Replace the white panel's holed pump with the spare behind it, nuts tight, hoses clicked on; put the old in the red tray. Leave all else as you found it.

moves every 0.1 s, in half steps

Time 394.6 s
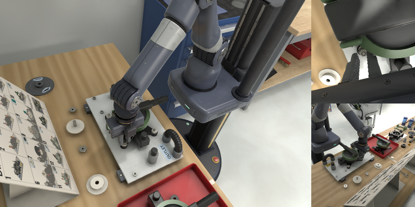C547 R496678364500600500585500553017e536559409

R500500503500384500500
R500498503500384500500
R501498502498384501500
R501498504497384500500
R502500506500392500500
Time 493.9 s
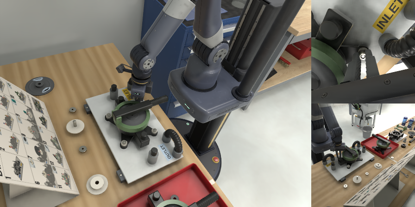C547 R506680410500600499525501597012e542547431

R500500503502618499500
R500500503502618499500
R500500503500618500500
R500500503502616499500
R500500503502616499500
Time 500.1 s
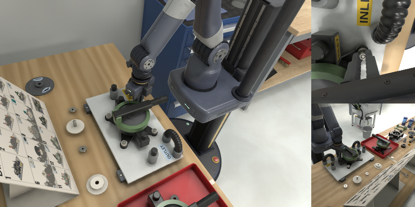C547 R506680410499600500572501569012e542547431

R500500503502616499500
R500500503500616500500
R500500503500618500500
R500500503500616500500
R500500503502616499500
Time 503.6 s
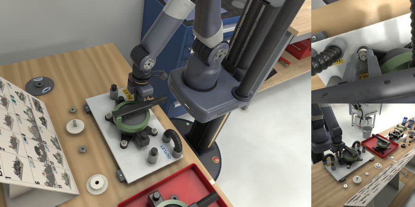C547 R506680410500600500560500420017e542548431

R500498500500384500500
R501498502500384500500
R501500502500386500500
R501500502500386500500
R501500502500384500500
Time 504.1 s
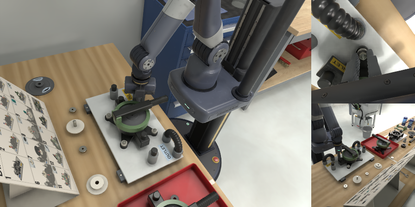C547 R506680410500600500599500516017e542548431

R498498501498384501500
R498498501498386501500
R501500502500386500500
R501500502500386500500
R500498500500386500500
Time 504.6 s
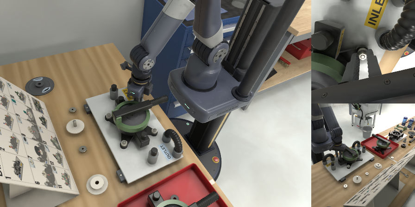C547 R506680410500600500531500595017e542548431

R501498502498394501491
R501500502498434501500
R500500503500476500500
R500500503
hold
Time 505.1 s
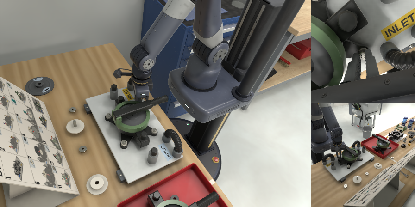C547 R506680410500600500479500598012e542548431

hold
R500500503500550500500
R500500503500598500500
R500500503500616500500
R500500503502616499500
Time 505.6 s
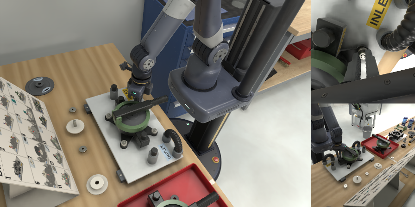C547 R506680410500600500546500589012e542547431

R500500503502616499500
R500500503500616500500
R500500503500614500500
R500500503502616499500
R500500503502616499500
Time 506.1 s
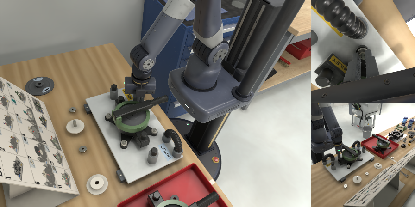C547 R506680409500600500600500501012e542548431

R500500503502616499500
R500500503500618500500
R500500503500618500500
R500500503500614500500
R500500503502616499500
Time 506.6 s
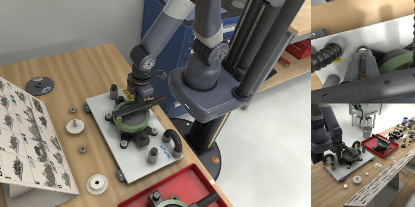C547 R506680410500600500546500411012e542548431

R500500503502616499500
R500500503500616500500
R500500503500616500500
R500500503500616500500
R501500502500616500500
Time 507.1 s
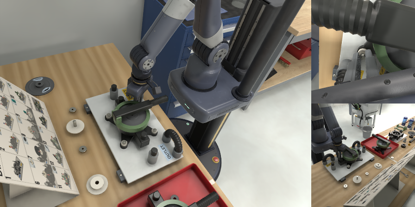C547 R506680410500600500442500418012e542548431

R501500502500614500500
R501500502500616500500
R500500503502614499500
R500500503502614499500
R500500503500606500510
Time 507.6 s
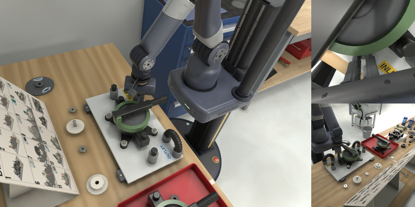C547 R506680410500600500401500512012e541548431

R500500503500568500505
hold
hold
R500498500500492500500
R500498500500452500500
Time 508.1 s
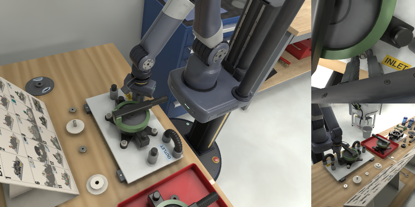C547 R506680410500600500403500525017e541548431

R501500502500408500500
R501500502498388501500
R501500502498386501500
R501498502500384500500
R500498500500386500500
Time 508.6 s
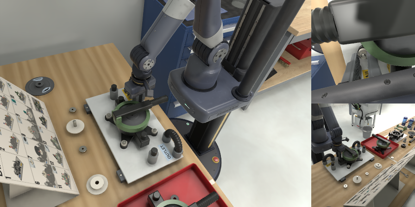C547 R506680410500600500422500437017e542548431

R500498500500384500500
R500500500500384500500
R500500500498384501500
R500500503498386501500
R500498503500384500500
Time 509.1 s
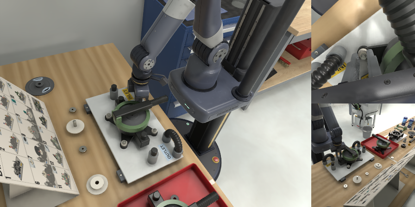C547 R506680410500600500531500405017e542548431

R500498500500384500500
R500500500500384500500
R501500502500386500500
R501500502500386500500
R501498502500386500500
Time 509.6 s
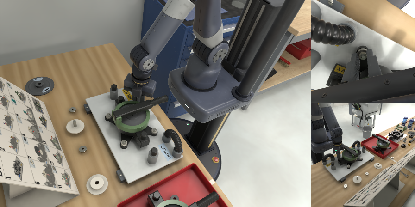C547 R506680410500600500599500483017e542548431

R500498503500384500500
R498500501500382500500
R500500500498384501500
R501500502498384501500
R501498502500386500500
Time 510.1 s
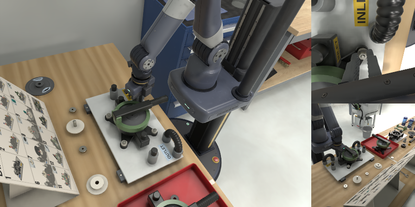C547 R506680410500600500569500573017e542548431

R501498502500384500500
R500500500500386500500
R500500503498392501483
R500500503498432501500
R501498502500476500500
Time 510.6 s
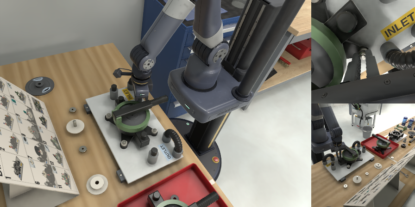C547 R506680410500600500480500598012e542548431

hold
R501498502500510500500
R501498502500550500500
R501498502500594500500
R501498502502614499500
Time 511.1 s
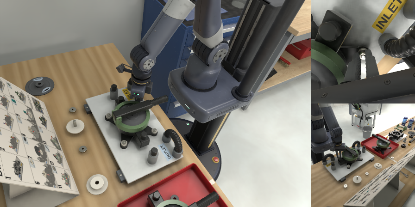C547 R506680410500600500527500596012e542548431

R501498502502614499500
R501498502500618500500
R501498502500616500500
R501498502500618500500
R501498502500616500500
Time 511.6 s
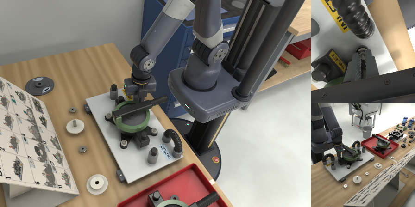C547 R506680410500600500598500519012e542548431

R501500502500618500500
R501500502499618498500
R501500502499616498500
R500500503500616500500
R500500503502618499500
